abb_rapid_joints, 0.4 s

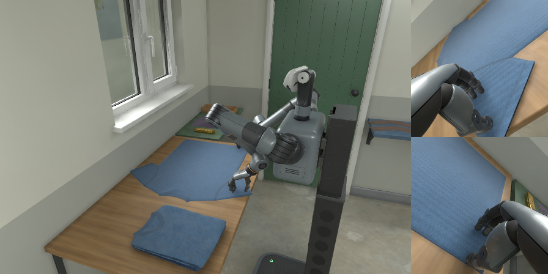R joints -13 102 -27 113 58 -15 38, 470 -473 20, -1 1 -100, 99 10 -1, 45, tips 17 16 124, 26 77 124, 6 78 124, -15 78 121. L joints 110 19 -114 126 -126 74 -33, 320 5 22, -1 0 -100, -100 -9 0, 45, tips 17 -16 123, 26 -78 124, 6 -78 124, -15 -78 121. Torso joints 633. Base. Camera -100 1208 895, 42 -81 -41, -90 -44 -3
T_ROB_R: MoveAbsJ [-13.4,102.0,-26.6,112.8,57.7,-14.9,38.3], vmax, fine, tool0;
T_ROB_R: g_MoveTo 44.7;
T_ROB_R: Set_thumb [17.0,16.3,123.7];
T_ROB_R: Set_index [26.3,77.3,124.4];
T_ROB_R: Set_middle [5.6,77.5,124.4];
T_ROB_R: Set_ring [-15.4,77.9,121.2];
T_ROB_L: MoveAbsJ [109.8,19.0,-114.2,126.4,-126.1,73.8,-33.4], vmax, fine, tool0;
T_ROB_L: g_MoveTo 45.1;
T_ROB_L: Set_thumb [16.9,-16.2,123.3];
T_ROB_L: Set_index [26.3,-77.6,124.3];
T_ROB_L: Set_middle [5.6,-77.8,124.3];
T_ROB_L: Set_ring [-15.4,-78.1,121.1];
Set_torso [632.7];
Set_base [0.0,0.0,0.0];

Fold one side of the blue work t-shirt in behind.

T_ROB_R: MoveAbsJ [-12.7,100.9,-27.0,112.4,57.7,-15.4,37.5], vmax, fine, tool0;
T_ROB_R: g_MoveTo 44.8;
T_ROB_R: Set_thumb [17.0,15.9,123.7];
T_ROB_R: Set_index [26.2,77.0,124.5];
T_ROB_R: Set_middle [5.6,76.6,123.9];
T_ROB_R: Set_ring [-15.7,77.9,121.2];
T_ROB_L: MoveAbsJ [109.1,18.4,-114.7,125.8,-126.6,73.8,-33.1], vmax, fine, tool0;
T_ROB_L: g_MoveTo 45.4;
T_ROB_L: Set_thumb [17.0,-16.0,123.1];
T_ROB_L: Set_index [26.1,-77.8,124.3];
T_ROB_L: Set_middle [5.6,-77.6,124.7];
T_ROB_L: Set_ring [-15.8,-77.8,121.1];
